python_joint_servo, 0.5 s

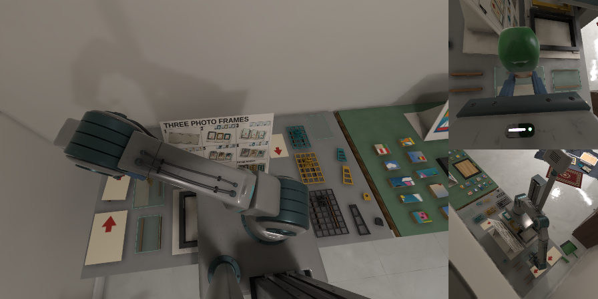R joints -73 59 -14 77 7 81 143, 275 433 115, -19 -56 -80, -97 -3 26, 35. Torso joints 614. Base. Head -6 62. Camera -12 144 796, 47 -5 -88, -10 -99 0
arm.servo_j([-1.282, 1.037, -0.241, 1.348, 0.118, 1.410, 2.488])
arm.gripper.move(0.035)
torso.move(0.614)
base.move(0.000, 0.000, 0.000)
head.move(-0.103, 1.083)

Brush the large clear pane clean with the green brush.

arm.servo_j([-1.288, 1.093, -0.227, 1.219, 0.144, 1.447, 2.518])
arm.gripper.move(0.025)
